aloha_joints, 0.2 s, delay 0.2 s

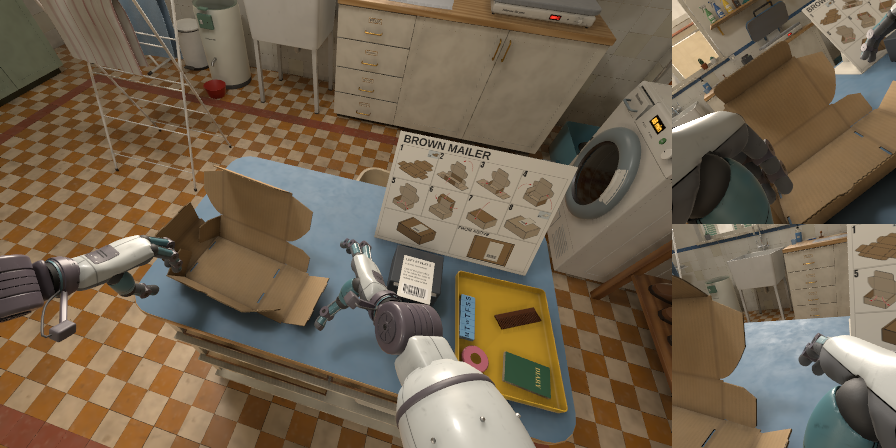R joints 58 51 -69 82 90 -24 28, 765 -218 83, -1 67 -74, 100 -1 -1, 119, tips 22 -45 130, 30 160 131, 6 160 132. L joints 39 45 -50 115 19 -58 45, 651 124 121, 22 -8 -97, -94 26 -23, 40, tips 21 -28 154, 30 -88 155, 6 -88 155. Torso joints 558. Base. Camera 443 -297 730, 60 14 -79, 28 -96 5
[0.689, 0.778, -0.872, 2.014, 0.331, -1.019, 0.791, 0.34, 0.021, -0.028, 0.154, 0.030, -0.088, 0.155, 0.006, -0.088, 0.155, 1.014, 0.890, -1.207, 1.436, 1.576, -0.422, 0.486, 1.00, 0.022, -0.045, 0.130, 0.030, 0.160, 0.131, 0.006, 0.160, 0.132, 0.558, 0.000, 0.000, 0.000]

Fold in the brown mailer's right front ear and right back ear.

[0.669, 0.668, -0.889, 2.031, 0.138, -1.200, 0.917, 0.33, 0.021, -0.028, 0.154, 0.030, -0.088, 0.155, 0.006, -0.089, 0.155, 1.012, 0.888, -1.208, 1.434, 1.576, -0.421, 0.486, 1.00, 0.022, -0.045, 0.130, 0.030, 0.160, 0.131, 0.005, 0.160, 0.131, 0.559, 0.000, 0.000, 0.000]
